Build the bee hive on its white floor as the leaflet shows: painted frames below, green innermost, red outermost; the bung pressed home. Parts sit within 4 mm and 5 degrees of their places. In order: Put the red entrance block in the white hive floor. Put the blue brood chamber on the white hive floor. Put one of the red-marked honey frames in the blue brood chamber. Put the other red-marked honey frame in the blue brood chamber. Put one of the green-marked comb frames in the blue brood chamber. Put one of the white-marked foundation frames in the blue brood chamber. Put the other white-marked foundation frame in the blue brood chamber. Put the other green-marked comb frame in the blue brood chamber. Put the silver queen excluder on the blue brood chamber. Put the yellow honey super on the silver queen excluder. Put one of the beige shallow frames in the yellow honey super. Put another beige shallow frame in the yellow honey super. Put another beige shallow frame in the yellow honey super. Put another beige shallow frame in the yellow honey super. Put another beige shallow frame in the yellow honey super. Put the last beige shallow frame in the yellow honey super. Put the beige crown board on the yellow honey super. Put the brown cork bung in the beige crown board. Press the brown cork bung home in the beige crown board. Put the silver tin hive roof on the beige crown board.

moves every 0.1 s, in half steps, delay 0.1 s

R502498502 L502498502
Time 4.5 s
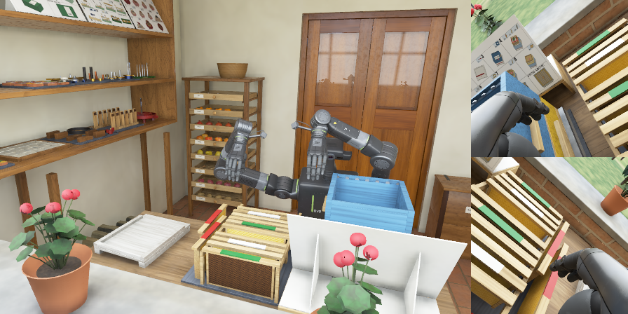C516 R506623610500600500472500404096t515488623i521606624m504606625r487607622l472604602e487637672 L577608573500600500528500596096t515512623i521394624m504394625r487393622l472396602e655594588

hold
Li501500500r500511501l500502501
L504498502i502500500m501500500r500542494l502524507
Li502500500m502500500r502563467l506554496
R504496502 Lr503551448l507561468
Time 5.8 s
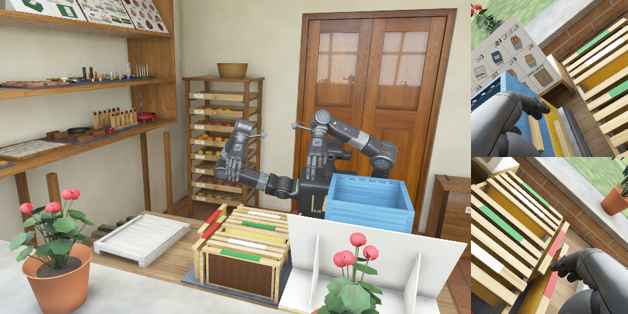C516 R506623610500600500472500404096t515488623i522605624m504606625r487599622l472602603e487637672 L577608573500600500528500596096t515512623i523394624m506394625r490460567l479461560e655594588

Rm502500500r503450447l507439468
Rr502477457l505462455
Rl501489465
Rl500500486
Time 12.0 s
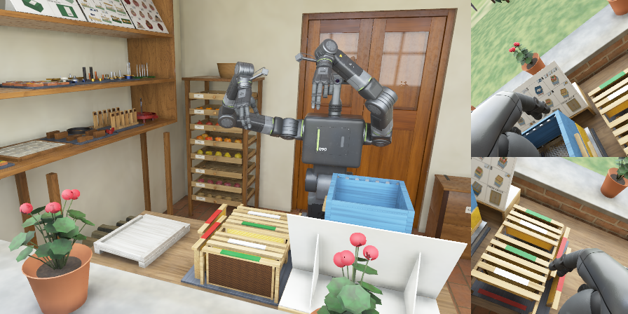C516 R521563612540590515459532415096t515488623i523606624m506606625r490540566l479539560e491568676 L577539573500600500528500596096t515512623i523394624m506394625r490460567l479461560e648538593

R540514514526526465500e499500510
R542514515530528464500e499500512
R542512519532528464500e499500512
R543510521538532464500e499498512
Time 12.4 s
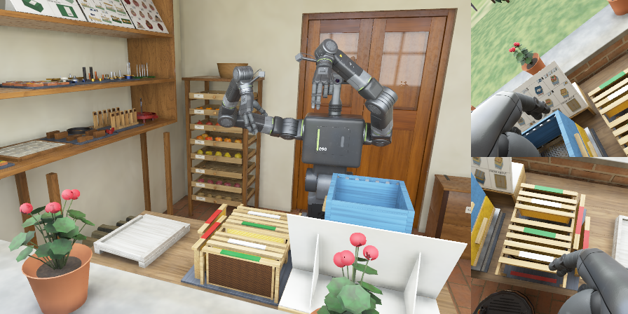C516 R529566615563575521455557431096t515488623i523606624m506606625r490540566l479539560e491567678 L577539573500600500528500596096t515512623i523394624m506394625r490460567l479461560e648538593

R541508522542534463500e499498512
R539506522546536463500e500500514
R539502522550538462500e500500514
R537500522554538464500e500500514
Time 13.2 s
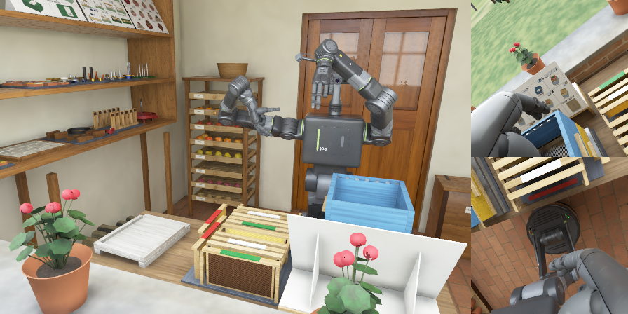C516 R544565623597522513477597507096t515488623i523606624m506606625r490540566l479539560e491567683 L577539573500600500528500596096t515512623i523394624m506394625r490460567l479461560e648538593

R523482522577536469500e500502516
R518480518581534471500e500504514
R514478515585532472500e500504514
R513476509587530472500e500504514
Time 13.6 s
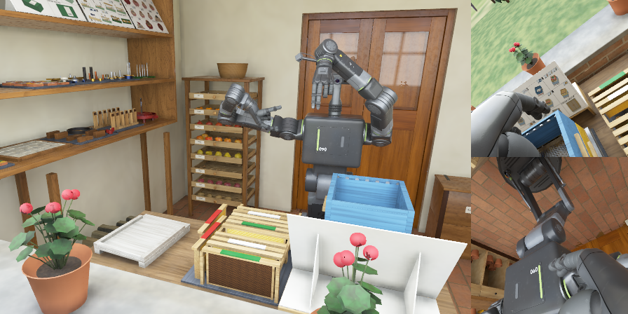C516 R547561626600501494503582558096t515488623i523606624m506606625r490540566l479539560e491568686 L577539573500600500528500596096t515512623i523394624m506394625r490460567l479461560e648538593

R512472499591532472500e500504514
R513472487592534474500e500506514
R515472468594538476500e500506514
R518474448590546476500e500506516
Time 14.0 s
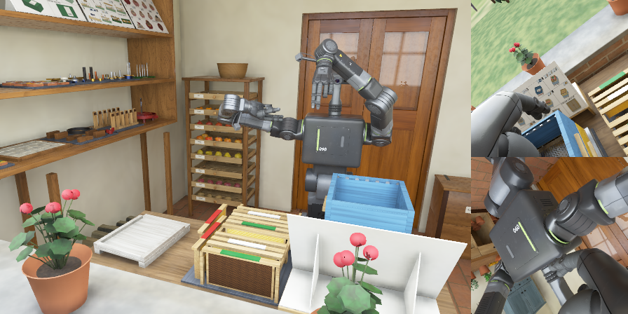C516 R549556624595494470530531590096t515488623i523606624m506606625r490540566l479539560e491568689 L577539573500600500528500596096t515512623i523394624m506394625r490460567l479461560e648538593

R522480429584552479500e500506516
R521486415572558482500e500506518
R514492412561558485500e501502510
R506494411551560486500
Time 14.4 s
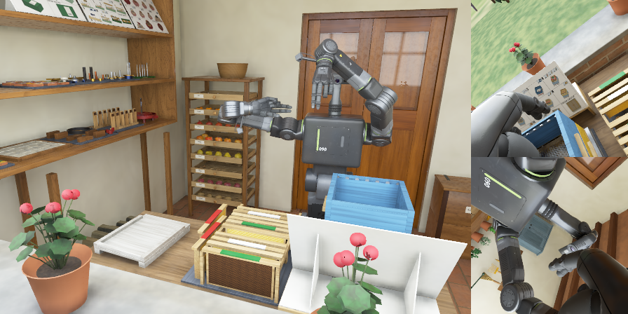C516 R552553609579507439561479577096t515488623i523606624m506606625r490540566l479539560e491568691 L577539573500600500528500596096t515512623i523394624m506394625r490460567l479461560e648538593

R498496414543560485500
R489496417538562484500
R479494420534562480500
R472490427530560477500
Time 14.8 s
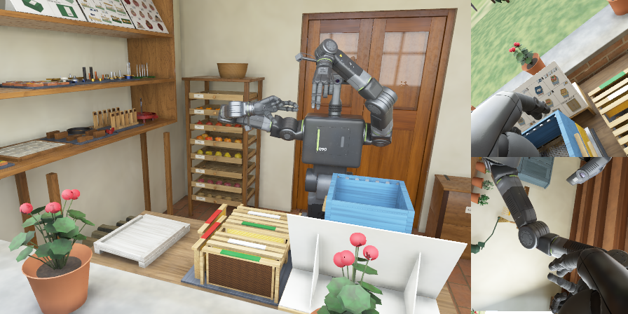C516 R550553591552522418580453538096t515488623i523606624m506606625r490540566l479539560e491568693 L577539573500600500528500596096t515512623i523394624m506394625r490460567l479461560e647538593

R465488436527560471500
R458486444523560469500
R450482451516558466500
R445476460510556465500
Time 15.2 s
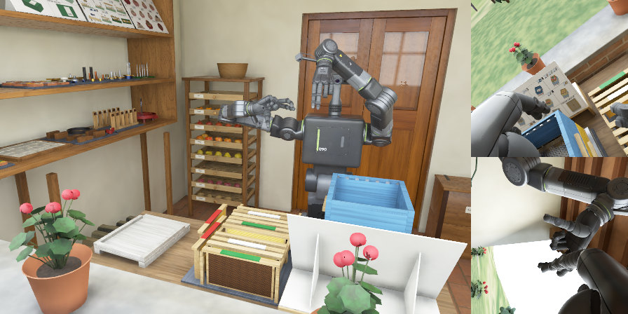C516 R541552578523531408575434496096t515488623i523606624m506606625r490540566l479539560e491568694 L577539573500600500528500596096t515512623i523394624m506394625r490460567l479461560e647538593

R442472468506556463500
R441464478498556468500
R438454487493556471500e502492504
R439446497487554477500e502490502
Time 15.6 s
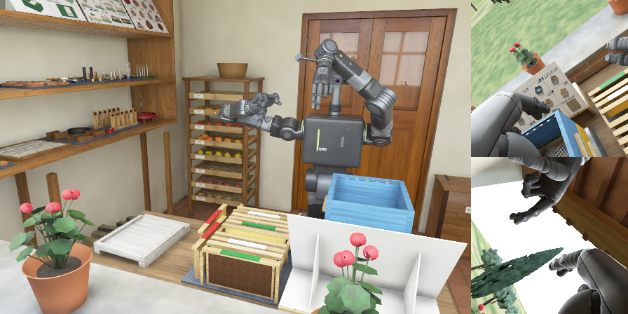C516 R528547572496532405551419470096t515488623i523606624m506606625r490540566l479539560e491568695 L577539573500600500528500596096t515512623i523394624m506394625r490460567l479461560e648538593

R440438507484554486500e504482500
R443434514485556494500e503482494
R448430522488558501500e505474489
R455432529493558509500e506472485
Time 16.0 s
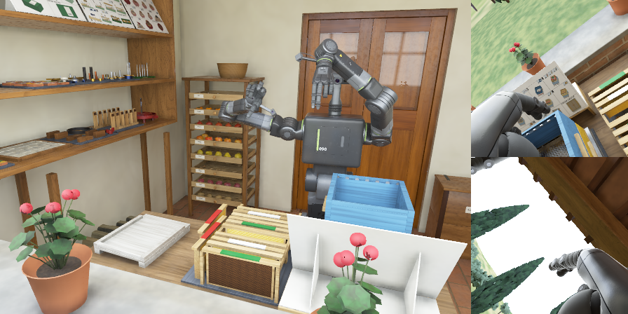C516 R515535573465525410531412463096t515488623i523606624m506606625r490540566l479539560e492563694 L577539573500600500528500596096t515512623i523394624m506394625r490460567l479461560e648538593

R460434537502558514500e508468483
R462440542510560517500e510464481
R465452546522558514500e510464479
R465470548531554509500e509468475
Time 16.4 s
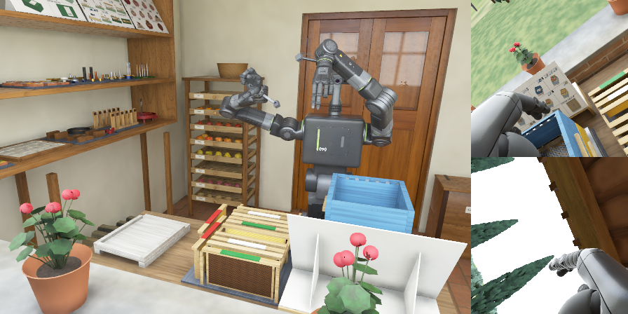C516 R505524581432523430522415451096t515488623i523606624m506606625r490540566l479539560e494557690 L577539573500600500528500596096t515512623i523394624m506394625r490460567l479461560e648538593

R463490546544548499500e509472473
R464512540551536488500e507482471
R470530534556524478500e505488473
R477542529553512470500e501498476
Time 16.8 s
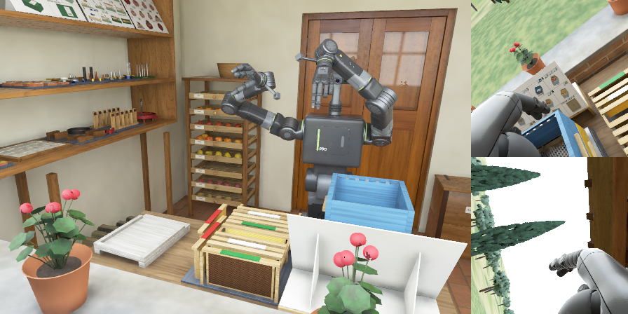C516 R497524590417541461503434425096t515488623i523606624m506606625r490540566l479539560e496553685 L577539573500600500528500596096t515512623i523394624m506394625r490460567l479461560e647538593

R483546524550502464500e500502478
R490550519546494461500e496510480
R496548519542490461500e496510482
R504544518538486460500e496510484
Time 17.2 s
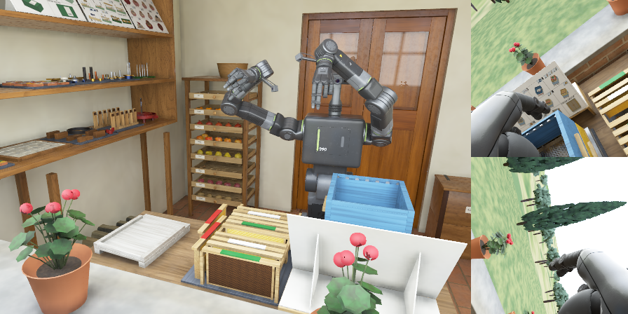C516 R494535595430568480490463408096t515488623i523606624m506606625r490540566l479539560e495553681 L577539573500600500528500596096t515512623i523394624m506394625r490460567l479461560e647538593

R510538517534482460500e495514489
R514532517528478463500e495514491
R516528518526476465500e495514492
R516524520522476465500e495516492
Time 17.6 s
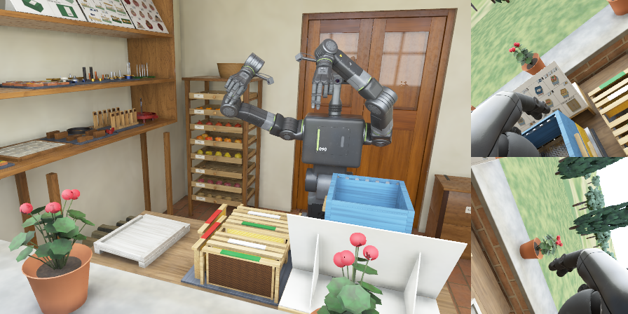C516 R496543598452587490496486401096t515488623i523606624m506606625r490540566l479539560e495556678 L577539573500600500528500596096t515512623i523394624m506394625r490460567l479461560e648538593

R519518522521476468500e495514492
R519512522517476470500e495514492
R520508520513476472500e495512494
R518506520511476475500e496514496
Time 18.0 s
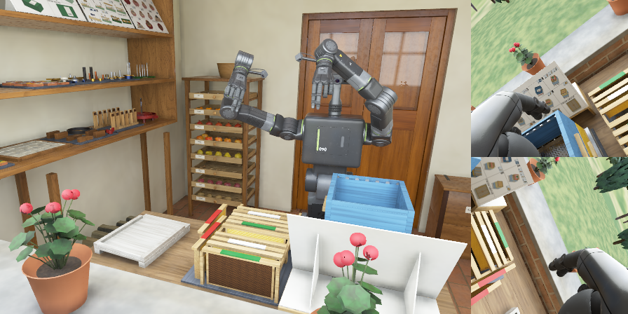C516 R500547603472596496511499401096t515488623i523606624m506606625r490540566l479539560e494558677 L577539573500600500528500596096t515512623i523394624m506394625r490460567l479461560e648538593

R516502518510476477500e498510496
R514498519508478479500e498510496
R514498517506480481500e498510496
R514496517504482483500e498508496
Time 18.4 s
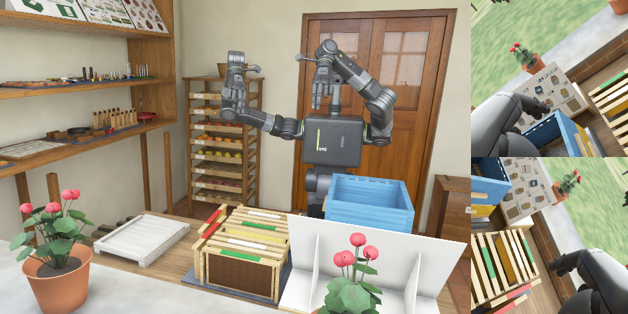C516 R503548606488599498527502404096t515488623i523606624m506606625r490540566l479539560e494560676 L577539573500600500528500596096t515512623i523394624m506394625r490460567l479461560e648538593

R512496515502484486500
R509496513503486488500
R509496511503488492500
R507496509501492494500
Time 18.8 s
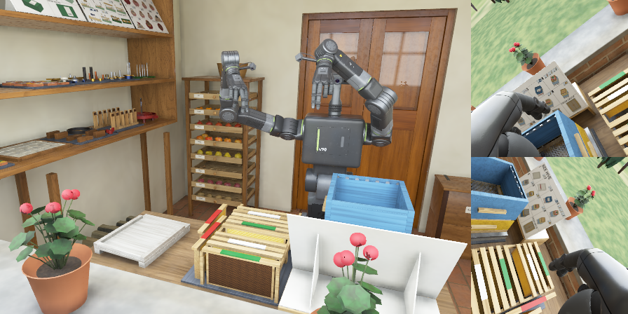C516 R504548609497600500537501407096t515488623i523606624m506606625r490540566l479539560e493561675 L577539573500600500528500596096t515512623i523394624m506394625r490460567l479461560e648538593

R507496505500494496500
hold
R504498504
hold
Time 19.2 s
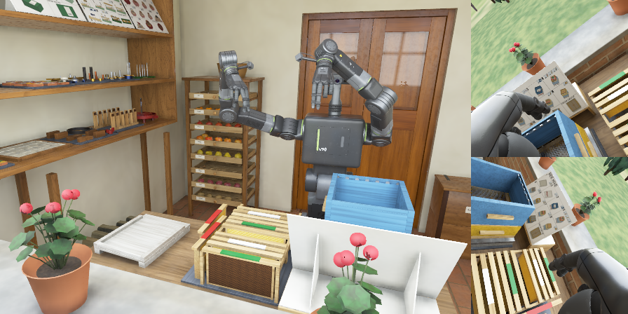C516 R505548609500600500540500408096t515488623i523606624m506606625r490540566l479539560e493561675 L577539573500600500528500596096t515512623i523394624m506394625r490460567l479461560e648538593

hold
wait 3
R506496501
R506494501
hold
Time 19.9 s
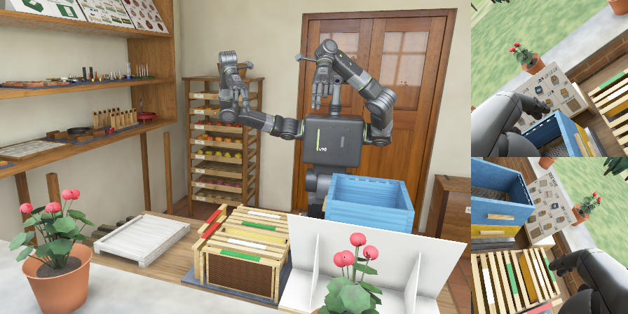C516 R505548610500600500540500408096t515488623i523606624m506606625r490540566l479539560e493561675 L577539573500600500528500596096t515512623i523394624m506394625r490460567l479461560e648538593

hold
hold
R504500504500498500500 L512502503
R504506504 L526510501e525502485
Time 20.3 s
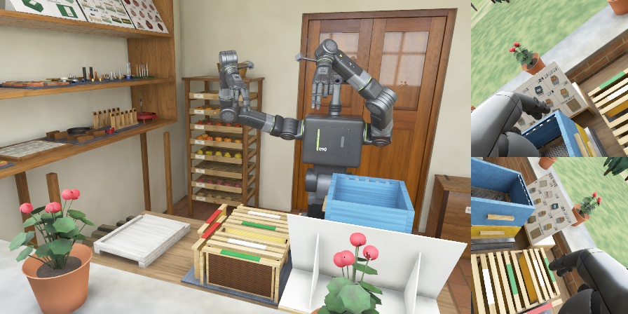C516 R506548610500600500541500409096t515488623i523606624m506606625r490540566l479539560e493561675 L577539573500600500528500596096t515512623i523394624m506394625r490460567l479461560e648538593

R506514501500496500500 L550522500502500500500e553506472
R510520501500494500500 L574534498e581506465
R512526501500490500500 L594546498502500498500e607504466
R510530501500488500500 L604552498502500498500e624498476
